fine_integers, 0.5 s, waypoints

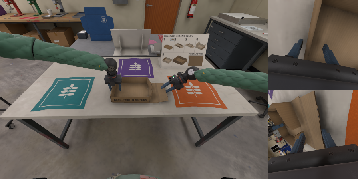R 689 -229 37, 2 71 -71, -1 -71 -71, 50. L 695 138 31, 0 -4 -100, -2 -100 4, 59. Base. Head 0 45. Camera 144 -1 586, 70 0 -71, 0 -100 0
68874,-22867,3670,-23561,244,-150,4981,69537,13824,3133,31037,-268,-42,5946,0,0,0,-11,7838

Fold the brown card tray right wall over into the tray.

68917,-22928,3687,-23557,247,-148,4977,69479,11081,3335,31451,-277,34,10851,-1,-4,3,-16,7818
